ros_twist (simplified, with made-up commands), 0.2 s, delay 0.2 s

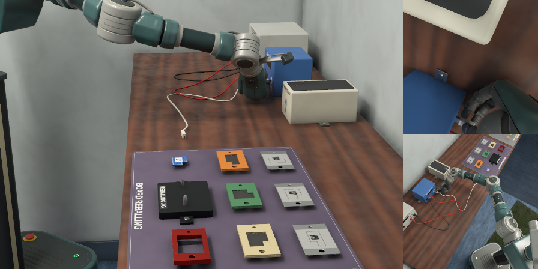R 315 -707 44, 95 29 -11, -10 -7 -99, 2, tips 14 39 123, 24 57 124, 3 56 124, -10 43 57, -22 42 51. Base. Camera -1244 -1471 536, 79 49 -35, 53 -85 0

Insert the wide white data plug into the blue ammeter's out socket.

twist: {linear: {x: 0.006, y: -0.009, z: -0.001}, angular: {x: 0.00, y: 0.00, z: 0.00}}
gripper: {position: 0.000}
thumb: {thumb_x: 0.000, thumb_y: 0.000, thumb_z: 0.000}
index: {index_x: 0.000, index_y: 0.000, index_z: 0.000}
middle: {middle_x: 0.000, middle_y: 0.000, middle_z: 0.000}
ring: {ring_x: 0.000, ring_y: 0.004, ring_z: -0.005}
little: {little_x: -0.001, little_y: 0.005, little_z: -0.004}
cmd_vel: {linear: {x: 0.000, y: 0.000}, angular: {z: 0.00}}
